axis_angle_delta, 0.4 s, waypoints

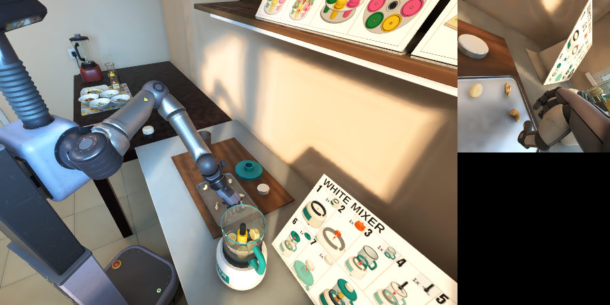R 284 -456 45, 0 0 -100, -17 -99 0, 15, tips 14 20 90, 14 59 92, 5 36 62, -8 34 55. Base. Camera -191 -677 726, 70 35 -62, 44 -90 -1

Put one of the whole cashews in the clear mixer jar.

position: 1.3 -0.2 -3.3; rotation: -0.07 0.36 -0.93 0.9; thumb: 0.0 -0.1 0.0; index: 0.0 0.0 0.0; middle: 0.0 0.0 0.0; ring: 0.0 0.0 0.0
base: 0.0 0.0 0.0
